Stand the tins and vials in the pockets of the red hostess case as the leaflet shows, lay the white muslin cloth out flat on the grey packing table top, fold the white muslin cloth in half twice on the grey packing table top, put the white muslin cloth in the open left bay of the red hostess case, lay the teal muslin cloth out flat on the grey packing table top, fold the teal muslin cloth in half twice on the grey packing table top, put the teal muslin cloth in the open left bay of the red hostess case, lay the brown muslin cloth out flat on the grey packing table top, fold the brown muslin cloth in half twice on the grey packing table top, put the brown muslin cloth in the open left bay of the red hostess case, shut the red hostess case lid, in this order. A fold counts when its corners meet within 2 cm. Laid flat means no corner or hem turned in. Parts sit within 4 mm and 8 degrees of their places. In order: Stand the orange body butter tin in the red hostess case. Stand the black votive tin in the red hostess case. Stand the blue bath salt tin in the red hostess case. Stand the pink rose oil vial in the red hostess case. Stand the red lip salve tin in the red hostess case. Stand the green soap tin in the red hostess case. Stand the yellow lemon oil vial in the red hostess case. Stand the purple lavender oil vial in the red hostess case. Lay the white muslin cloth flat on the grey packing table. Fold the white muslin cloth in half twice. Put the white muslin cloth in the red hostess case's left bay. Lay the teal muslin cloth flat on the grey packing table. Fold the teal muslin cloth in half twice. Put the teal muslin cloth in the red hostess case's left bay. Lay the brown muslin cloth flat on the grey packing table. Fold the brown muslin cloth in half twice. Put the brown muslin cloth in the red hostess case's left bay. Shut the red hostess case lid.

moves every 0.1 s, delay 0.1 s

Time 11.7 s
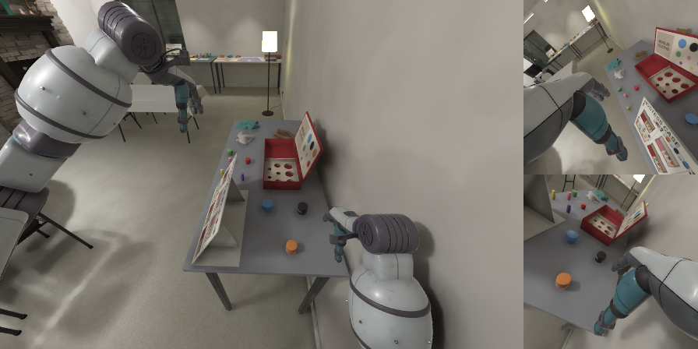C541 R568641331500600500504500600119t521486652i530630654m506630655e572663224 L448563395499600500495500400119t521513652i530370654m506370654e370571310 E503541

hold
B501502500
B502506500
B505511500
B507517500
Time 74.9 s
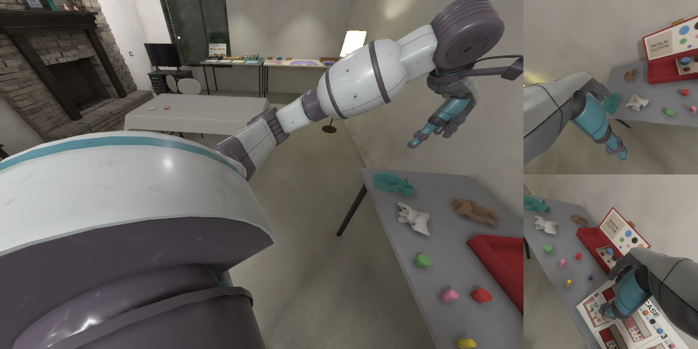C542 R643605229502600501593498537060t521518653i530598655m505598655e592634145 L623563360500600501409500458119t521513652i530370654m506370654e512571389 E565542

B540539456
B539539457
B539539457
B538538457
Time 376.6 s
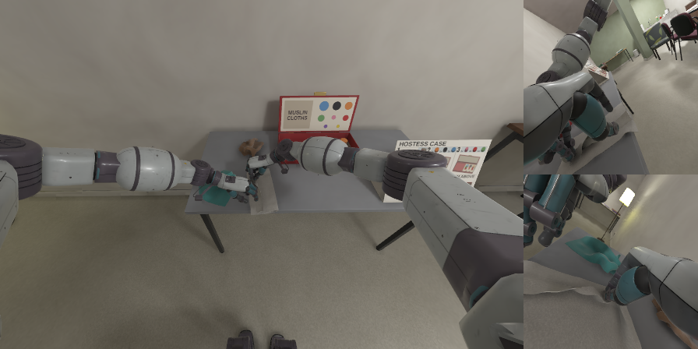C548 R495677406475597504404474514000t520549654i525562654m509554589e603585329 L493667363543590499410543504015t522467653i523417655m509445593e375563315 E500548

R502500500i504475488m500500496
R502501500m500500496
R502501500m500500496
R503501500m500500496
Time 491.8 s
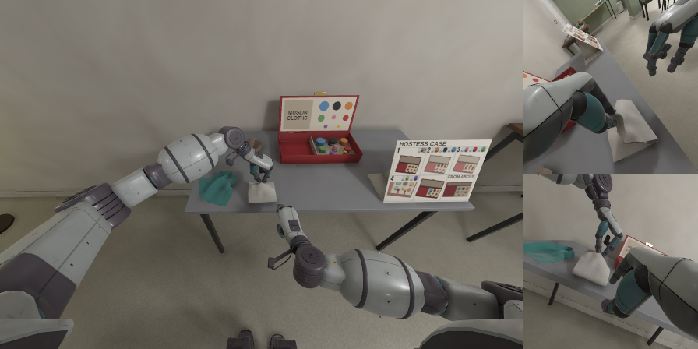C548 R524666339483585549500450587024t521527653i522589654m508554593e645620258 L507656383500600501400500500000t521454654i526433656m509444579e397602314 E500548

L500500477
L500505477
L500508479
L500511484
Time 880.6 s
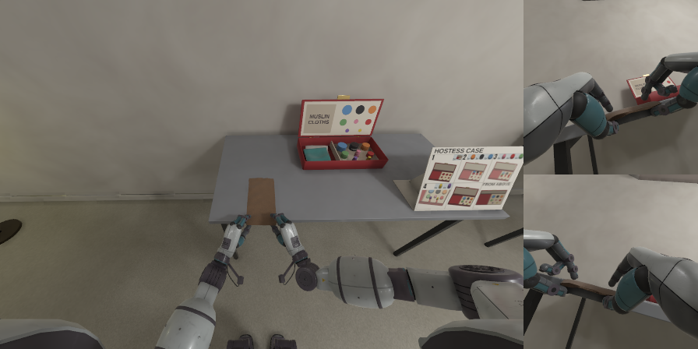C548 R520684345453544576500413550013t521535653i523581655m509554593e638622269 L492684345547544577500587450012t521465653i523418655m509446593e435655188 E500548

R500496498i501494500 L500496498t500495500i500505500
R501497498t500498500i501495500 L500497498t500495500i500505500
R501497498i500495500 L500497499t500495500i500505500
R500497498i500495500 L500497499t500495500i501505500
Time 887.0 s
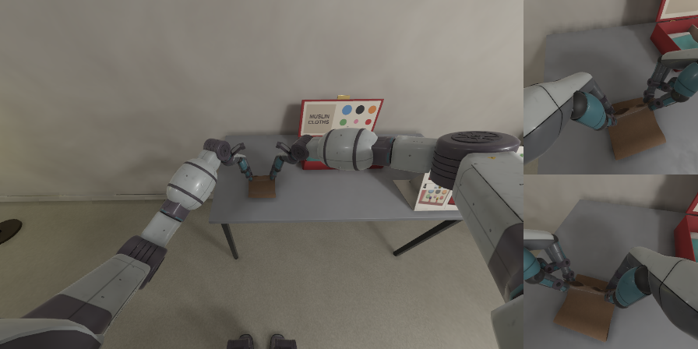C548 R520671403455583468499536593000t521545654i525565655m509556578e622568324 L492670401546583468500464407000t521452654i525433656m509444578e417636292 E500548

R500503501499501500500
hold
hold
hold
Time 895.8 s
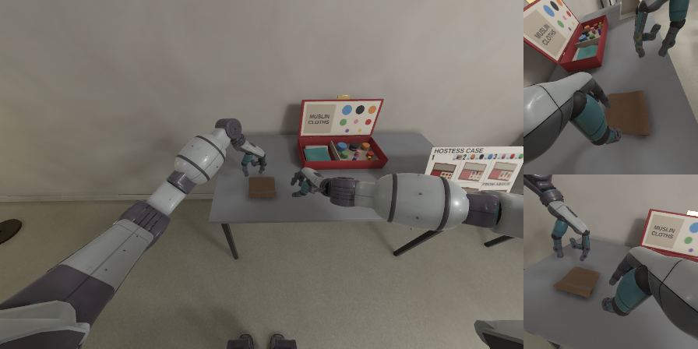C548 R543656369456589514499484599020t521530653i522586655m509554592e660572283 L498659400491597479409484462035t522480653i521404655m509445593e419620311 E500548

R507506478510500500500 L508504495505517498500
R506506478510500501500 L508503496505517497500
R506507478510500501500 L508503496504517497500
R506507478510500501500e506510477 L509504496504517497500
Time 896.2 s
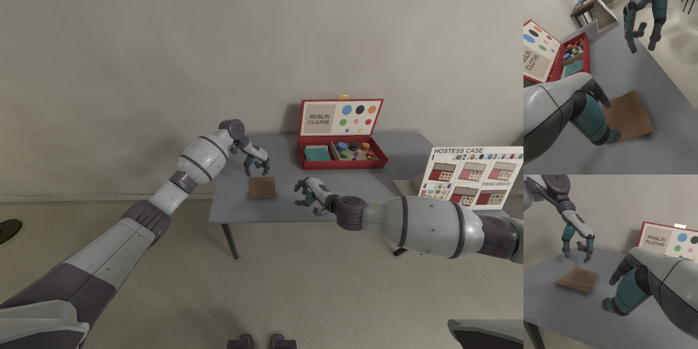C548 R546658360456586527499469595020t521530653i522586655m509554592e664578271 L501660399491599489402489486035t522480653i521404655m509445593e421620312 E500548

R506508478511500501500e505508479 L509504496503517497500
R506509477511500500500e504509479 L508504497503518497500
R506509477510500500500 L507503497503518497500
R506510477510500501500 L506506497502517497500
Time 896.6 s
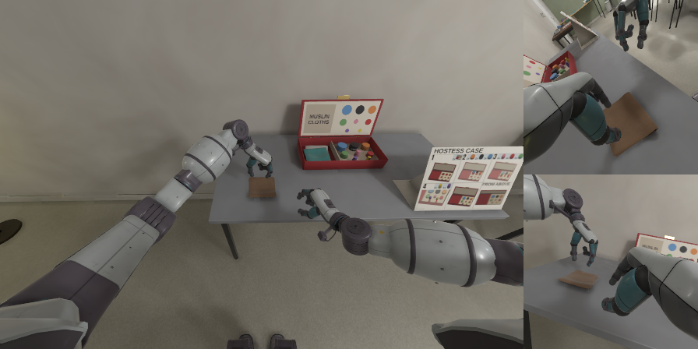C548 R548660351456580540499455589020t521530653i522586655m509554592e666582261 L505662397493600497401494512035t522480653i521404655m509445593e423619314 E500548

R505510477510500501500 L505506498502517497500
R505511477510500501500 L504506498501518497500
R505511478510500501500 L504507498500518498500
R504512477510500501500 L503507499500518499500
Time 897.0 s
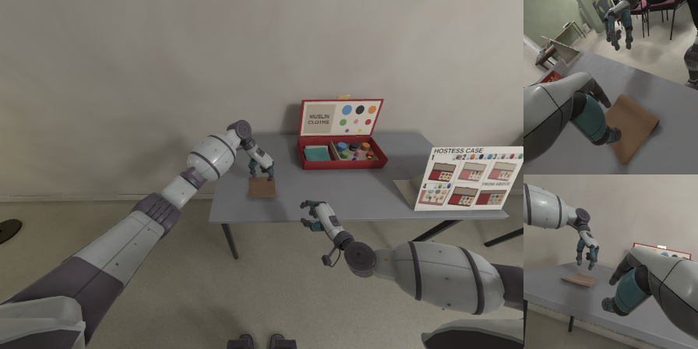C548 R550663342455573552499442582020t521530653i522586655m509554592e667585254 L507665396498600501407498538035t522480653i521404655m509445593e427617316 E500548

R504513477510500500500 L501509499500518499500
R504513477510500500500 L500512499500518499500
R503511479509500501500e497509496 L500514500500515500500
R502509483507500501500 L501513500500513500500
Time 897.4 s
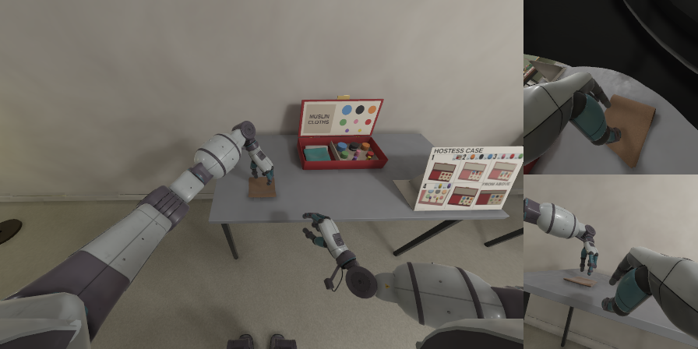C548 R552668332455565562499431572020t521530653i522586655m509554592e667589248 L508669396500600501421499561035t522480653i521404655m509445593e433614320 E500548

R501507489505500500500 L500511500499509501500
R501506493504500500500 L499507501500506501500
R501503496 L500503500
L500502499500501500500
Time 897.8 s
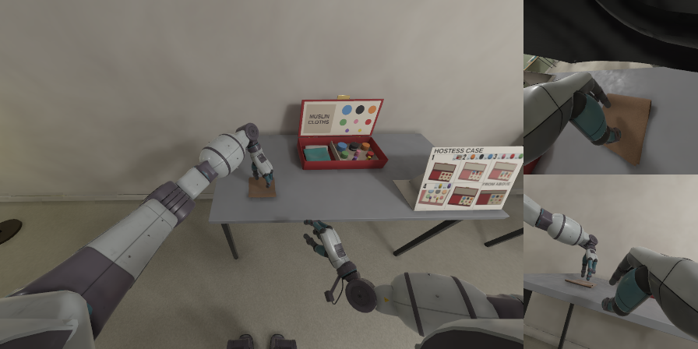C548 R552670328455560566500426567020t521530653i522586655m509554592e666592247 L508673396500600501428499570035t522480653i521404655m509445593e438612323 E500548

R500500500
hold
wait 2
L500504499498500499500
L499508499497500498500
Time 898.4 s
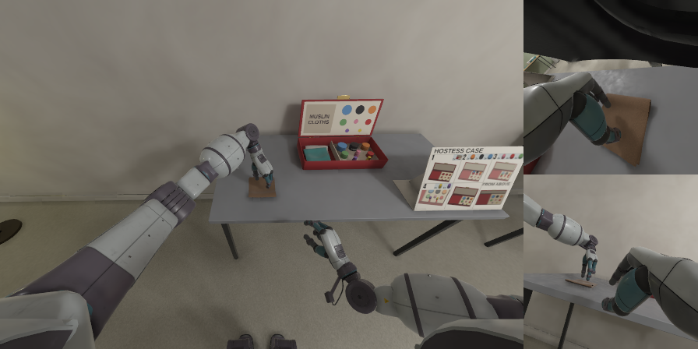C548 R553670327455560566500426567020t521530653i522586655m509554592e666592247 L508674396500600501429499570035t522480653i521404655m509445593e438612323 E500548

L499510500
L500509501500500499500
L500508501
L500507500
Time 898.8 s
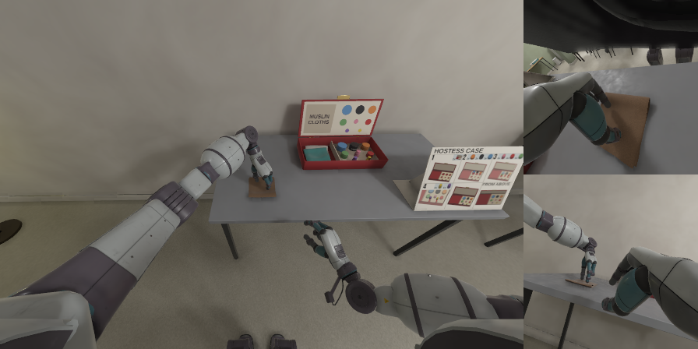C548 R553670327455560566500426567020t521530653i522586655m509554592e666592247 L508677396502600498429502570035t522480653i521404655m509445593e440612323 E500548

L500505500
L500504500
hold
hold
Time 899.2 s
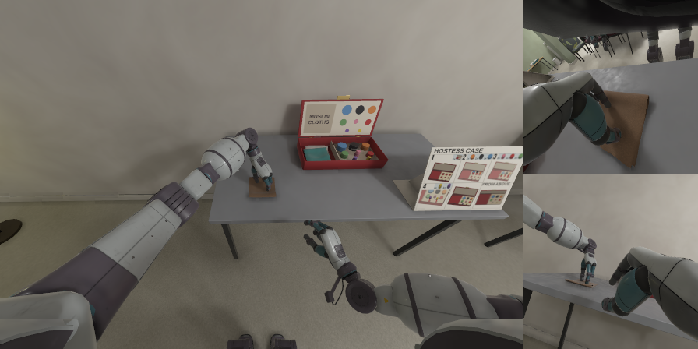C548 R553670328455560566500425567020t521530653i522586655m509554592e666592247 L508679396502600499429502570035t522480653i521404655m509445593e440613323 E500548

hold
L500502499499497500500
L500502498499494500500
L499502497500491500500t500500501
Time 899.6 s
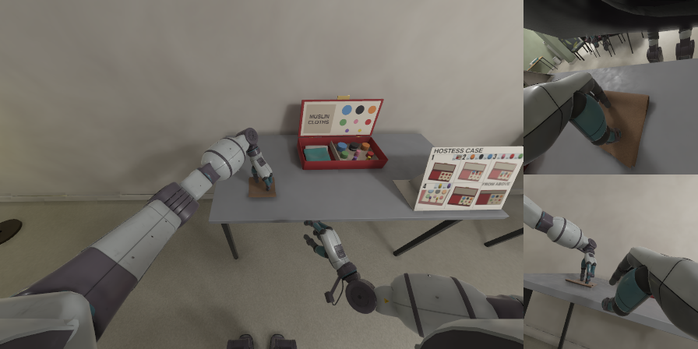C548 R553670327455560566500426567020t521530653i522586655m509554592e666592247 L508679396501600499428502569035t521480653i521404655m509445593e440613322 E500548

L498502496500489499500
L498502495499486499500e481512487
L498502495499483499500t502500500
L498502494499482499500t503499500
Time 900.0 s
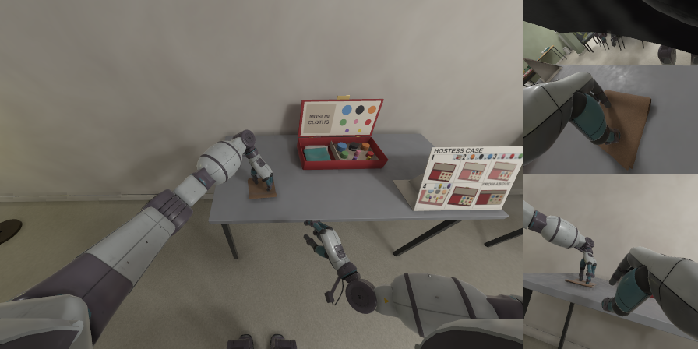C548 R553670327455560566500426567020t521530653i522586655m509554592e666592247 L508679394501600499418501557036t519481654i521404655m509445593e434617318 E500548

L498502494499483499500
L498502494500483499500t503499500
L499502494500483499500
L499502494499482499500t503500500
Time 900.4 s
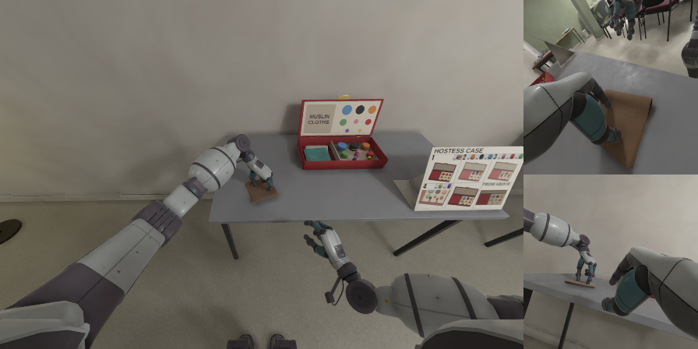C548 R553670327455560566500426567020t521530653i522586655m509554592e666592247 L507679392501600500406501535035t521480653i521404655m509445593e427623311 E500548

L499502494499482499500
L498502494500483499500
L498502494500483499500
L498502494500482499500
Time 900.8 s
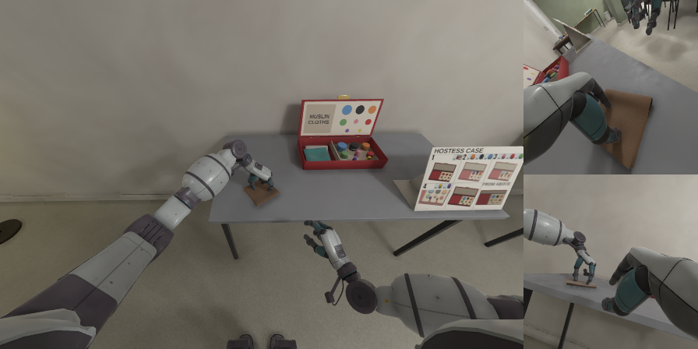C548 R553670327455560566500426567020t521530653i522586655m509554592e666592247 L507679390501600500401501510035t522480653i521404655m509445593e421628303 E500548

L498502494500482499500
L499502493500483499500t501500500
L499503493501483499500
L499503494501482499500t501501500
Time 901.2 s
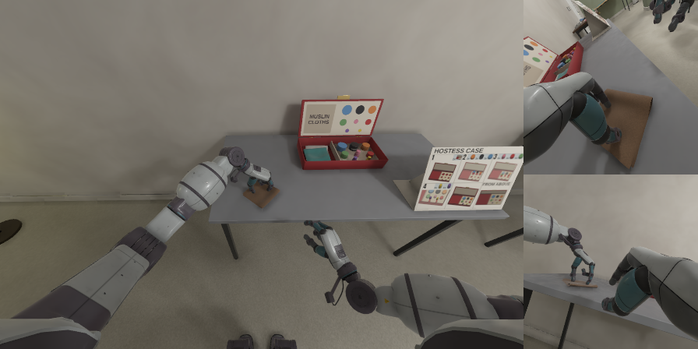C548 R553670327455560566500426567020t521530653i522586655m509554592e666592247 L506679387502600500401502484035t522480653i521404655m509445593e416633296 E500548

L498503494500482499500
L499503493500483499500t501501500
L499503493500483500500
L499503493500483500500t501501500
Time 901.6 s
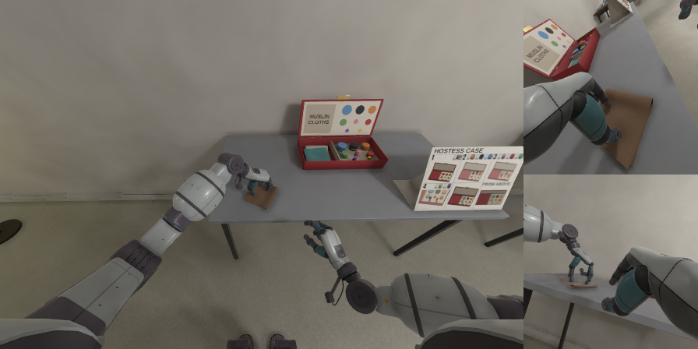C548 R553670327455560566500426567020t521530653i522586655m509554592e666592247 L506679385502600501408502460035t521480653i521404655m509445593e414638288 E500548

L499503494501482499500
L499502494501482499500t501502501
L499503493500483500500
L499503493500483500500t502502501
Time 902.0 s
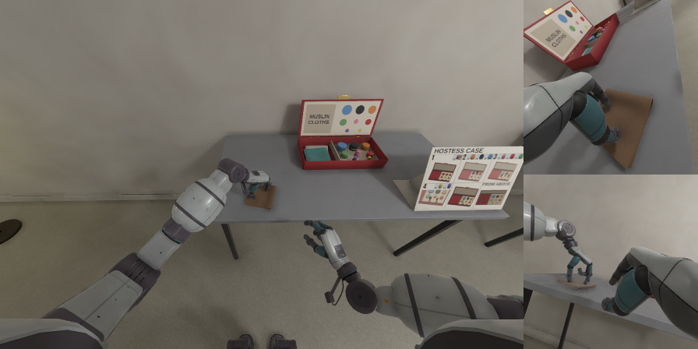C548 R553670327455560566500426567020t521530653i522586655m509554592e666592247 L505679382502600501422502438035t521480653i521404655m509445593e414643280 E500548

L499503493501482500500
L498504493501482500500
L499504493501483500500
L499504493501483500500t503502500
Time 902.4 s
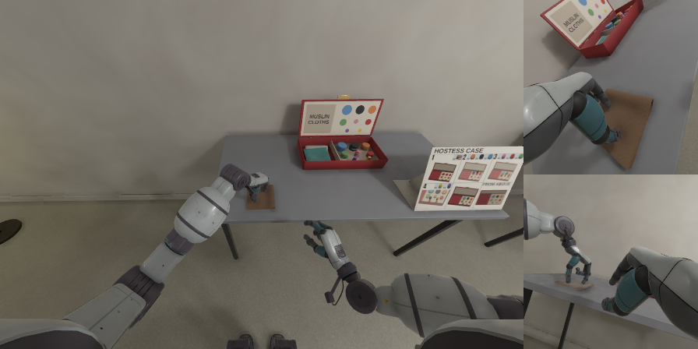C548 R553670327455560566500426567020t521530653i522586655m509554592e666592247 L505679380502600502440502420035t521480653i521404655m509445593e418648272 E500548

L499504493500482500500
L499504493500482500500
L499504493501483501500
L500504494501485501500
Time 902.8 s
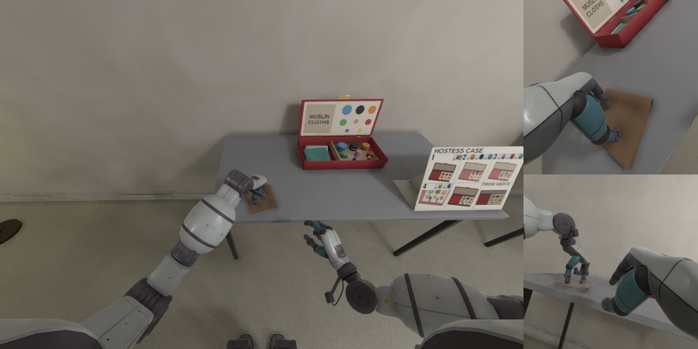C548 R553670327455560566500426567020t521530653i522586655m509554592e666592247 L504679377501600501461502408035t521480653i521404655m509445593e425652265 E500548

L500504495501487500500
L500504496501490500500t502503500
L499504497501492501500
L500504498
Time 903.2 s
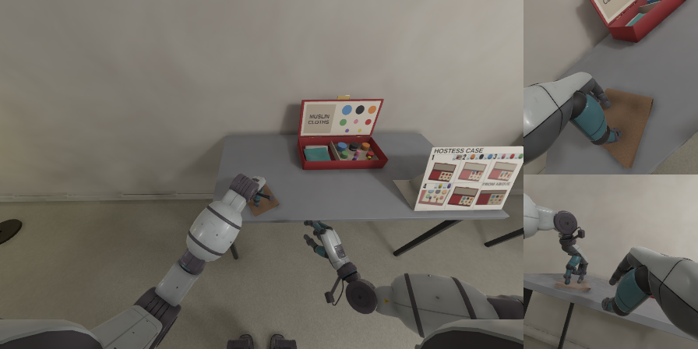C548 R553670327455560566500426567020t521530653i522586655m509554592e666592247 L504678375501600502479502402035t522480653i521404655m509445593e431655261 E500548

Lt502503501
Li500499500
hold
hold
L500503498500497500500e499500497
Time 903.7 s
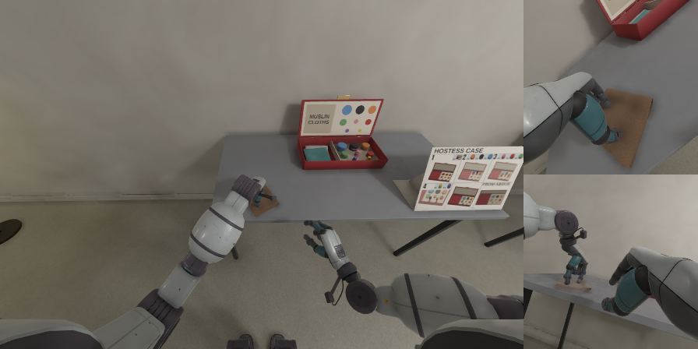C548 R553670327455560566500426567020t521530653i522586655m509554592e666592247 L504678375500600502483502402035t522480653i521404655m509445593e433656260 E500548

L499503496500494500500e497500497
L499502495501491500500e495500498
L499502493501489500500i500501500e499501496
L499503491501486500500t501503500e501501496
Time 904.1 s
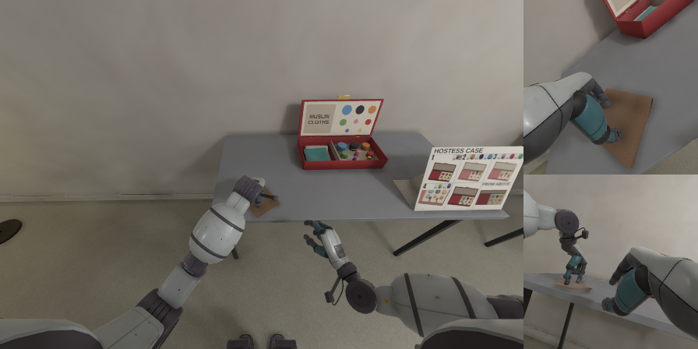C548 R553670327455560566500426567020t521530653i522586655m509554592e666592247 L504678374500600502490502400036t522481653i521403655m509445593e432656260 E500548

L499503490501484500500t500503500e500500498
L499503490500483500500t500502500e498499502
L499503490500483500500e500499503
L500503490500483501500e507501500
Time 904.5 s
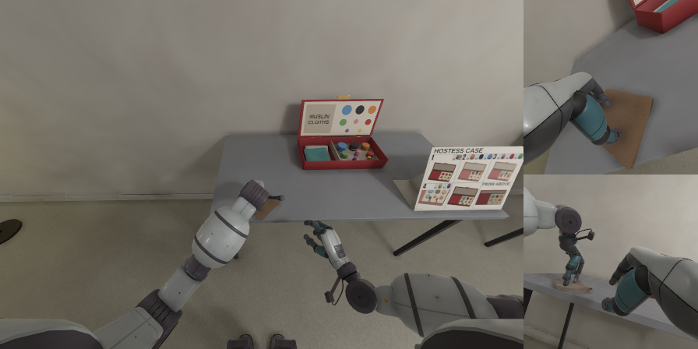C548 R553670328455560566500425567020t521530653i522586655m509554592e666592247 L503678370500600502513502401036t522481653i522404655m509445593e432656260 E500548

L500503490500484501500t500502500i500499500e508501500
L500503490500484501500e505500503
L499503490500483501500e509502501
L499503490500483501500e516504496
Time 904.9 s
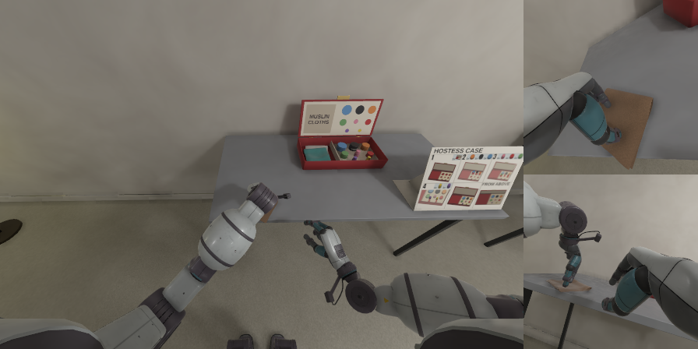C548 R553670328455560566500425567020t521530653i522586655m509554592e666592247 L503679366500600502536502407036t522481653i522404655m509445593e434656261 E500548

L499503489500483501500
L500503489500483501500t500502501
L500503489500483501500
L499503491500485502500t499502501
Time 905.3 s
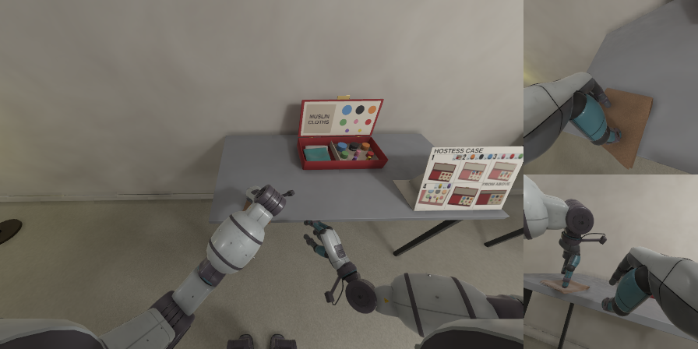C548 R553670328455560566500425567020t521530653i522586655m509554592e666592247 L502678362500600502558502418035t522480653i522404655m509445593e442658258 E500548

L500503492500488502500t499503500i499500500
L500503494500491501500
L500503495500493501500
hold
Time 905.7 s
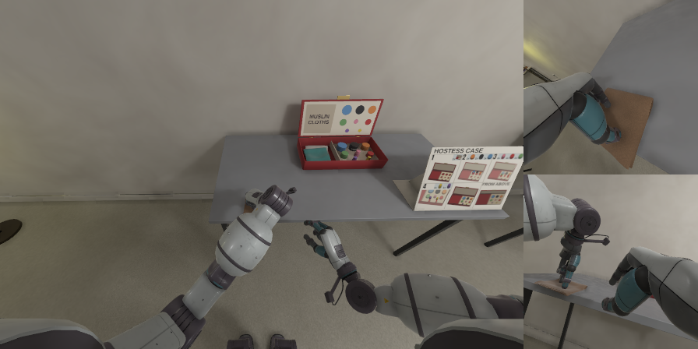C548 R553670327455560566500426567020t521530653i522586655m509554592e666592247 L502678359500600502572502430035t521480653i521403655m509445593e449659256 E500548

Li500501500
hold
hold
L500496500501501501500
L500489500501503501500t500502500e493499504
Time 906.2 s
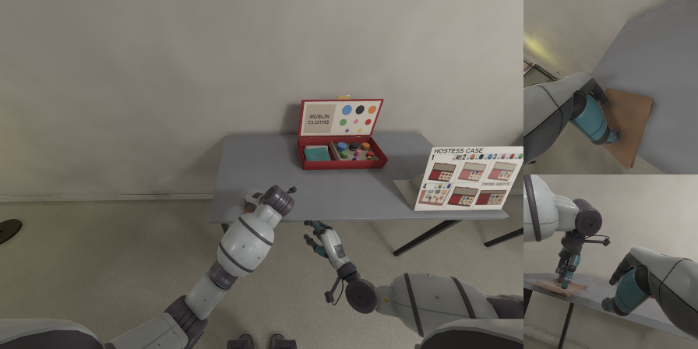C548 R553670327455560566500426567020t521530653i522586655m509554592e666592247 L502678358499600501574502432035t521481653i521404655m509445593e451659256 E500548

L499483499503506500500i500499500e486499503
L498481498504509499500t500499500
L499489498503506500500t500498500
L500496499501502500500
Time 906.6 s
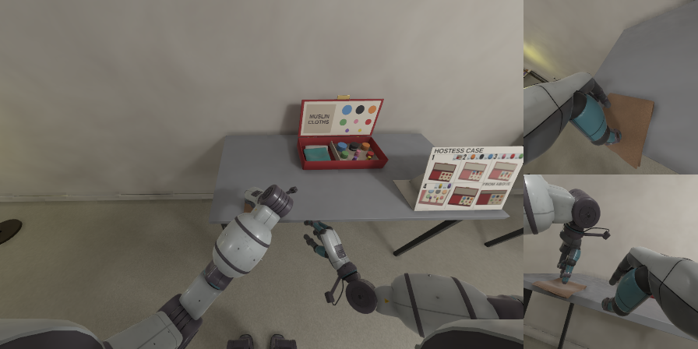C548 R552670327455560566500426567020t521530653i522586655m509554592e666592247 L502673357499600505569504428037t521482653i521404655m509445593e445658256 E500548

hold
hold
hold
hold
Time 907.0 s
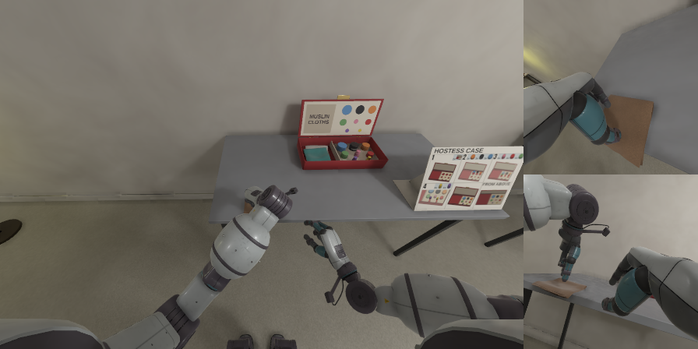C548 R552670327455560566500426567020t521530653i522586655m509554592e666592247 L502671357499600506566505425036t521481653i521403655m509445593e445658256 E500548

L499501500
L499501501
hold
hold
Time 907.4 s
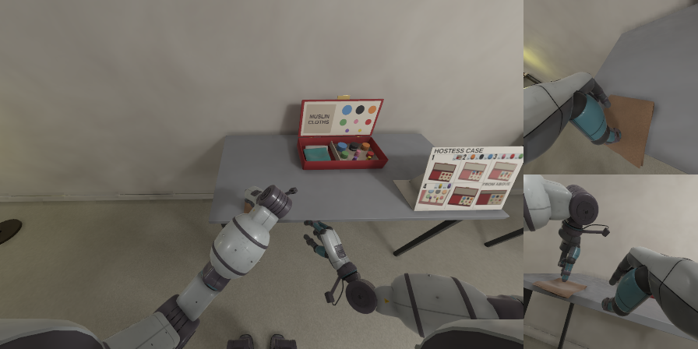C548 R553670327455560566500426567020t521530653i522586655m509554592e666592247 L502671358499600506566505425036t521481653i521403655m509445593e445658256 E500548

hold
L497497494506506500500t500497500i500504500
L494494488511511500500t501493500i501507500
L491494483513513500500t500490500i500505500
L491495481514512500500t500496500i501505500
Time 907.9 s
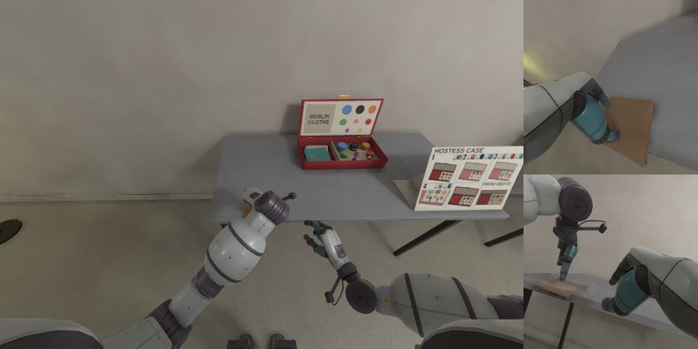C548 R552670327455560566500426567020t521530653i522586655m509554592e665592247 L501670356499599512562510422034t521479653i521405655m509445593e437659252 E500548

L491496481515512500500t500496500i501505500e451493472
L491497482515512500500t500499500i500503500
R496501501 L491498484514512500500t500494499i500506499m500500498
R490502501501499500500 L491499484514513499500t500498500i500501500m500501500
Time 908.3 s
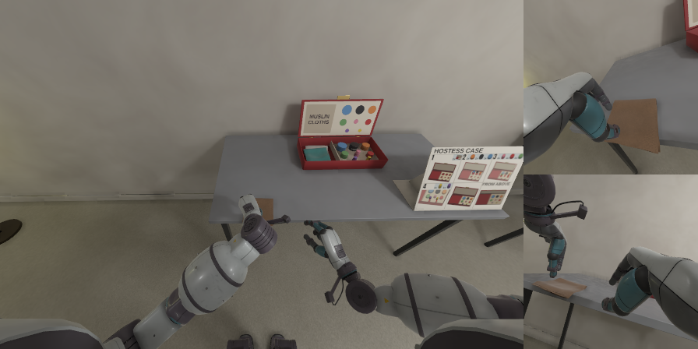C548 R553670328455559566500425567020t521530653i522586655m509554592e666592247 L497667349503594534545529416023t521472654i523413655m509445593e418656241 E500548

R483502502 L491499486514513498500t500497499i500503499m500501500
R478502503502499501500 L492501488513513498500t500501500i500499500m500500501
R474504505503500501500 L493503489513514498500e454477484
R471506506503500501500 L493505490513514498500e455475486
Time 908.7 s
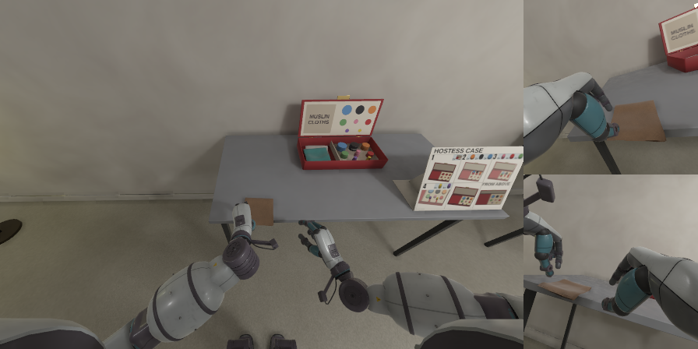C548 R546671328453558567499424565020t521530653i522586655m509554592e663597249 L494666344512586550530545416018t522469653i523415654m509446593e399649231 E500548

R470506506503500500500 L492507491513514498500
R470506506503500500500 L492509491512515497500
R470508505502500500500e480524512 L492512491512514497500
R470508505502500500500e479523513 L492513492514513497500
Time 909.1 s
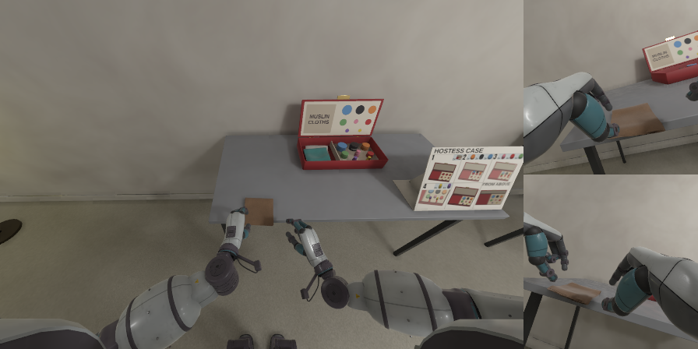C548 R533673331453555569500421562020t521530653i522586655m509554592e655609253 L492668339526575561514560421019t521470653i523414654m509446593e382639225 E500548

R471509507503500500500 L493516494515513497500
R474511509503500500500 L493518495514512498500
R479512511503500500500 L494519500513509498500
R486511511 L496519504511506498500
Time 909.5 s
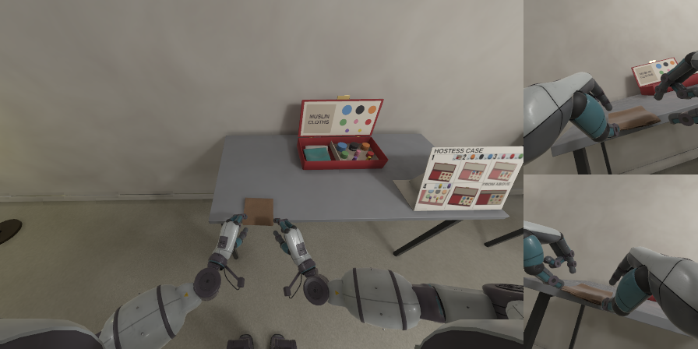C548 R521677334453552572500419558020t521530653i522586655m509554592e645619258 L489674337540561569503574433020t521470653i523414654m509446593e376634220 E500548

R492509509502500500500 L498516505509504498500
R496507507 L499511504506503499500
R499504504 L500506502
L500502501501501500500
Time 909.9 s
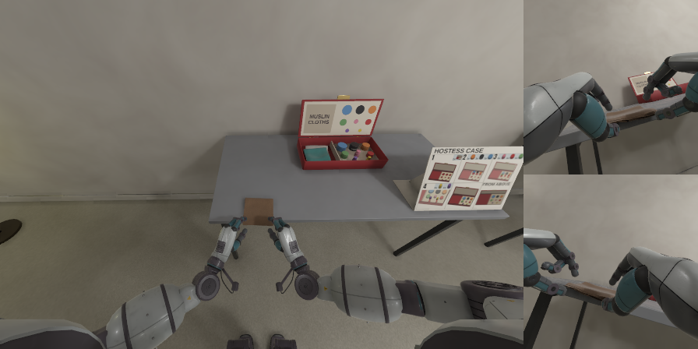C548 R517681338453549573500417556020t521530653i522586655m509554592e640624260 L488680338546550573500582443020t521470653i523414654m509446593e376634223 E500548

L500500500
hold
hold
hold
R499502500501500500500t500498500i500502500 L500502501501500500500t500504500i499496500
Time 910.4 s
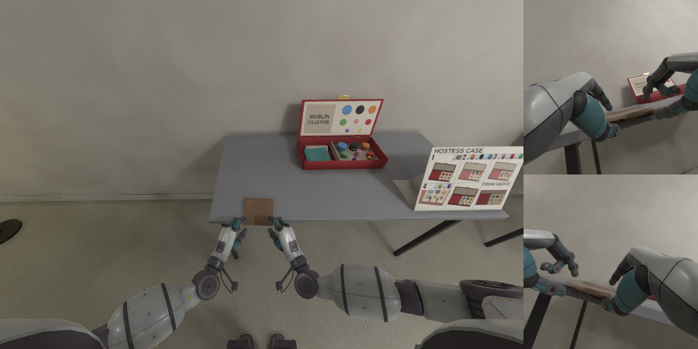C548 R517681339453549573500417556020t521530653i522586655m509554592e640624261 L488681338547549573500583444020t521470653i523414654m509446593e376634224 E500548

R499504501502500500500t500496500i500504500 L500504501
R499507503503500500500 L499506503503500500500t500504500
R499509505503500500500 L499508505504499500500
R499508509503500500500 L500508509503500500500
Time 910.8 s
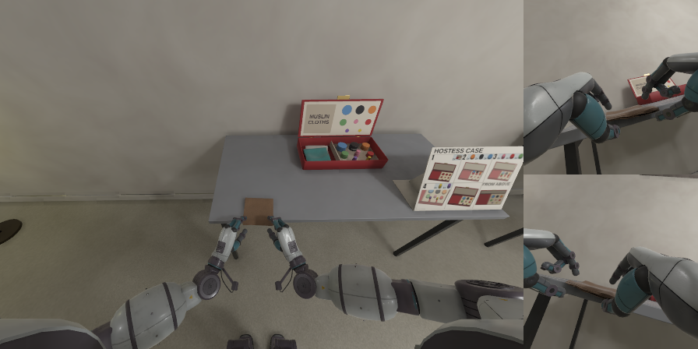C548 R516683340453547575500415553025t521527653i522590655m509554592e638625261 L488682340547547575500585447025t521474653i522410654m509446593e376635225 E500548

R500505512503500500500 L500505512503500500500
R499502513e495500509 L499502513
R500502511 L500502510
R500501508 L500500508
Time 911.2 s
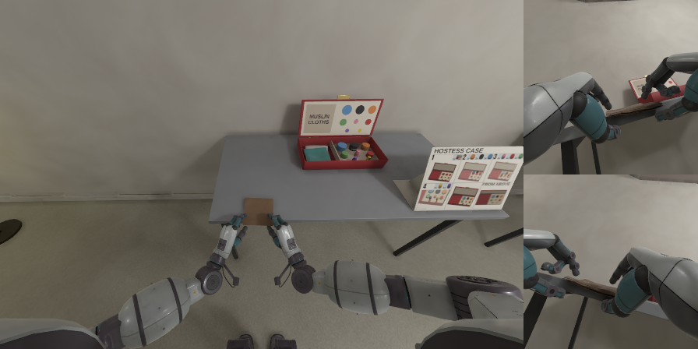C548 R516685344453544576500414550026t521526653i522590655m509554592e636626264 L488685344546544577500587450026t521474653i522410654m509446593e379637229 E500548

R500501504 L500500505500500500500
R500499502501500500500
L500500501
hold
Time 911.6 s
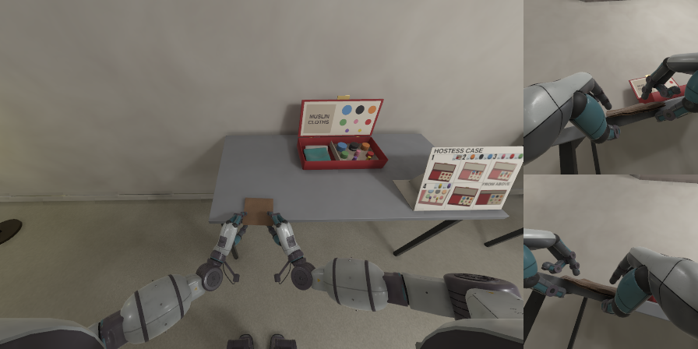C548 R516685347453544577500413550026t521526653i522590655m509554592e635626265 L488684346547544577500587450026t521474653i522410654m509446593e379637230 E500548

hold
R500499499t500503500i500498500 L500499500t500498500
R500497499t500507500i500494500 L500497499t500494500i500504500
R500496498 L500496499t500495500
R500496498t500505500i500494500 L500496498t500496500
